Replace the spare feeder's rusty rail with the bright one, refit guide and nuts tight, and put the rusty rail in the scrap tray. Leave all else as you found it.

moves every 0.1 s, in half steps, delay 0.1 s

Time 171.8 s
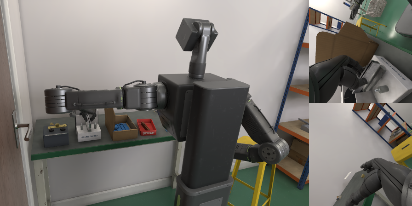C520 R583640556436495576577496564080t513490603i518589604m503590605r489590602l476588586e634615456 L419636540482588544409501460008t513471604i520450605m506450605r492466548l482466544e421574445

L491526524501500502500e495504536
L498522510
L502516499
L505512496498500501500
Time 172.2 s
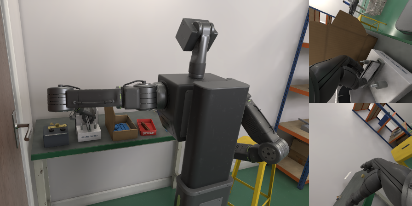C520 R583640556436495576577496564080t513490603i518589604m503590605r489590602l476588586e634615456 L418641542481588544408501460008t512471604i520450605m506450605r492466548l482466544e421574450

L505508496495500498500
L504506498494500496500
L503504501492500497500
L501502502492500497500
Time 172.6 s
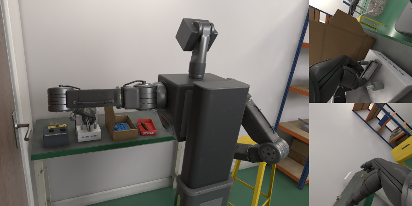C520 R583640556436495576577496564080t513490603i518589604m503590605r489590602l476588586e634615456 L419642542483590540408501460008t512471604i520451605m506450605r492466548l482466544e421575451

L501502502492500497500
L501502502492500497500
hold
hold
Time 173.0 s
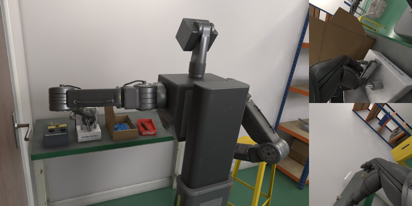C520 R583640556436494576577496564080t513490603i518589604m503590605r489590602l476588586e634615456 L418643542484592537408500460008t512471604i520451605m506450605r492466548l482466544e421575453

hold
L503500501t502491497i499504499m500504498r500499499l500499499
Lt501497499i500501499m500501499r500499500l500499500
Lt500501500i500499500m500499500r500501500l500500501
Lt500501500i500498500m500498500r500501500l500501501
Lt500502500i500498500m500498500l500501500
Lt500502500i500497500m500497500
Lt500504500i500496500m500497500
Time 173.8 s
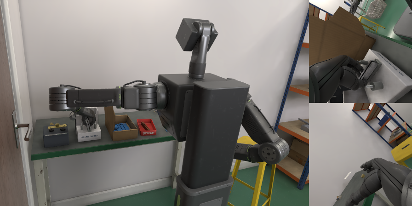C520 R583640556436495576577496564080t513490603i518589604m503590605r489590602l476588586e634615456 L418643542484592536408500460014t512474605i520448605m506447605r492466548l481466543e421575453

Lt500503500
Li500496500
hold
L504496500
L504480500i501497501
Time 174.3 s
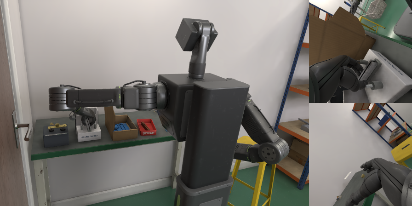C520 R583640556436495576577496564080t513490603i518589604m503590605r489590602l476588586e634615456 L418643542485592536408501460018t512476604i520446604m506446605r492466548l481466543e421575453

L504460498i501497501
L501442497500498500500r500500501l501500501
L496436495499494498500i500501500m500499500r500500503l500500502
L476434491497474488500r500500506
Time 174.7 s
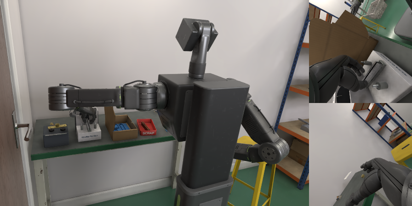C520 R583640556436494576577496564080t513490603i518589604m503590605r489590602l476588586e634615456 L418636542484592536409501459019t512476604i520444605m506446605r492466548l482466544e421573451

L455438484494452478500m500499501l500501505
L434448476491428471500
L424462469490416469500r500500502
L419474469486410471500r500500502
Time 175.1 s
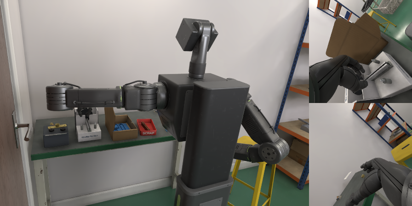C520 R583640556436494576577496564080t513490603i518589604m503590605r489590602l476588586e634615456 L409626538487596526430510429019t512476604i520445605m506444606r492466554l482467549e421571445

L419484467486408471500l501500501
L419492467485408472500
L419498467486408474500
L422510470484412479500
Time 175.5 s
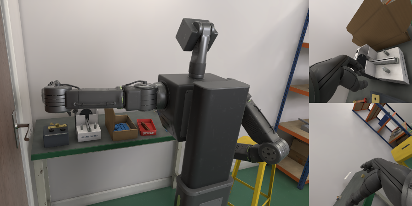C520 R583640556436494576577496564080t513490603i518589604m503590605r489590602l476588586e634615456 L396624533492599514472511405019t512476604i520445605m506444606r492466555l482468550e422570440

L426522473483416483500
L442526479486432489500
L457524485488450493500
L479516492492472497500
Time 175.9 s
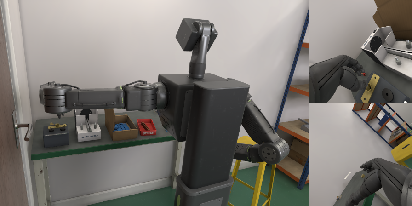C520 R583640556436494576577496564080t513490603i518589604m503590605r489590602l476588586e634615456 L383628528500600502522502403019t512476604i520445605m506444606r492466555l482467550e422570441

hold
hold
hold
hold
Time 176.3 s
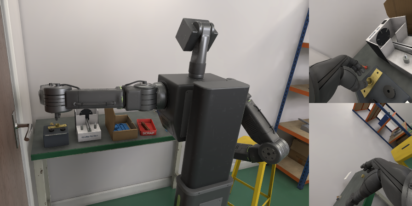C520 R583640556436494576577496564080t513490603i518589604m503590605r489590602l476588586e635615456 L382629528500600500528500404019t512476604i520445605m506444606r492466555l482467550e422571442

L502498499
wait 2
L502518499t500505500i500495500m500495500
L501538497
L501548497
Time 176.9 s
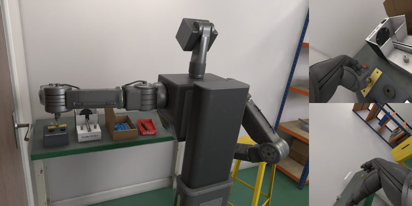C520 R583640556436494576577496564080t513490603i518589604m503590605r489590602l476588586e634615456 L382632527500600500528500404026t512480605i520442605m506441606r492466555l482467550e422571442

L502542499
L502532499e496500511
L503524501
L502514499
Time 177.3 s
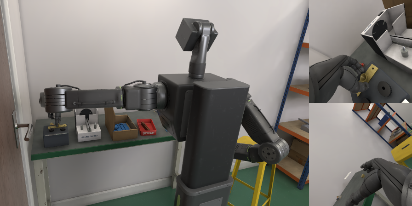C520 R583640556436494576577496564080t513490603i518589604m503590605r489590602l476588586e635615456 L382639527500600500527500404029t512481604i520440605m506439606r492466555l482467550e422572444

hold
L502500499
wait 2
Lt501497500i500503500m500504500
Lt501495500i500505500m500506500
